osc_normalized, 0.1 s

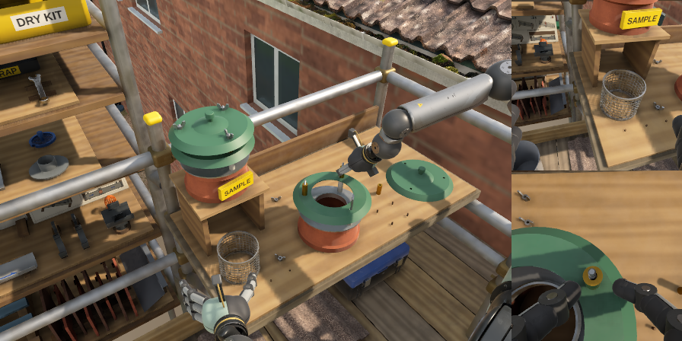R 671 -201 222, 59 -17 -79, -19 -98 7, 26, tips 0 -23 145, 23 96 135, 0 21 147, -23 101 130. L 561 403 303, 81 -43 -40, -47 -88 0, 126, tips 0 76 145, 23 -74 147, 0 -74 147, -23 -74 147. Base. Camera 105 677 1052, 59 -51 -63, -68 -74 -4

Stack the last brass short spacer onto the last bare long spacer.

[-0.084, -0.068, 0.016, 0.000, -0.002, -0.047, 0.49, 0.000, 0.000, 0.000, 0.000, 0.000, 0.000, 0.000, 0.000, 0.000, 0.000, 0.000, 0.000, 0.000, 0.000, 0.000, 0.000, 0.000, 0.000, -1.00, 0.000, 0.000, 0.000, 0.000, 0.000, 0.000, 0.000, 0.000, 0.000, 0.000, 0.000, 0.000, 0.000, 0.000, 0.000]
